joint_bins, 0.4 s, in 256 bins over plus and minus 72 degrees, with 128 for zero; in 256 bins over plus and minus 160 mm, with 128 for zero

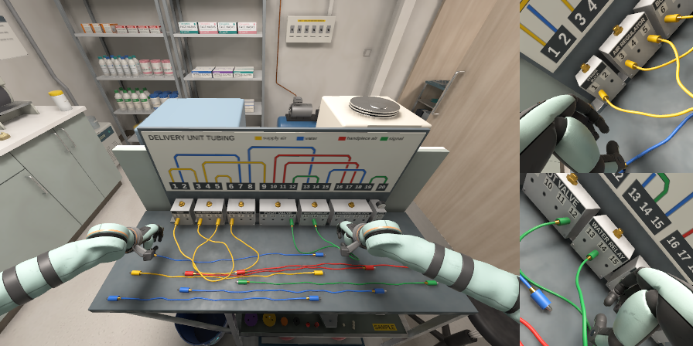R joints 26 63 -46 117 48 -72 79, 431 -263 69, 0 0 -100, 100 4 0, 6, tips 15 26 91, 15 53 92, 5 37 63. L joints 16 70 -37 117 51 -63 70, 419 328 71, 0 -1 -100, -100 3 0, 6, tips 15 -26 91, 15 -53 92, 5 -36 62. Torso joints 360. Base. Head 0 38. Camera 93 4 641, 77 0 -64, 0 -100 0

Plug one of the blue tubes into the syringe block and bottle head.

127 129 128 127 128 130 127 21 128 128 128 128 128 128 128 128 128 129 127 128 129 128 126 129 21 128 128 128 128 128 128 128 128 128 128 128 174 128 128 128
